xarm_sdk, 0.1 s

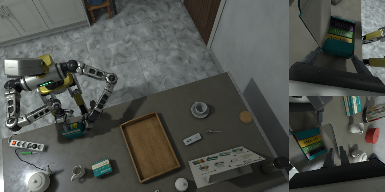R 435 25 187, 59 -7 -81, 80 -10 59, 18. L 409 120 62, -8 -64 -77, -99 12 0, 100. Base. Camera 1165 413 1784, -42 13 -90, 37 93 -4
right.set_servo_cartesian([434.9, 25.4, 186.6, 143.7, 0.1, 83.0])
right.set_gripper_position(142)
left.set_servo_cartesian([408.6, 119.6, 62.5, 180.0, -39.8, -96.9])
left.set_gripper_position(770)
base.move(0.0, 0.0, 0.0)

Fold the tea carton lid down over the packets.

right.set_servo_cartesian([446.5, 24.4, 205.4, 163.9, 0.0, 83.0])
left.set_servo_cartesian([408.7, 119.4, 62.5, 180.0, -39.9, -97.0])
left.set_gripper_position(742)
base.move(-0.2, 0.0, 0.0)
